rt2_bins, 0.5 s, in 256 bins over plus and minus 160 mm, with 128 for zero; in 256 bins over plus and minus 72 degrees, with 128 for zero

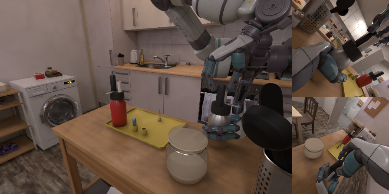R 566 -210 247, 2 1 -100, 4 -100 -1, 33, tips 17 29 153, 30 82 154, 5 83 155. L 549 -236 81, -2 -100 -7, -100 2 0, 62, tips 22 -14 153, 31 -99 155, 6 -94 154. Base. Camera 1152 -271 409, -88 -33 -34, -34 94 -3

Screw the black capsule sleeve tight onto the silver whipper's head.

0 126 130 163 128 128 151 126 130 123 128 128 135 128 129 137 127 128 128 129 128 128 128 31 128 140 128 128 115 128 128 113 128 128 128 128
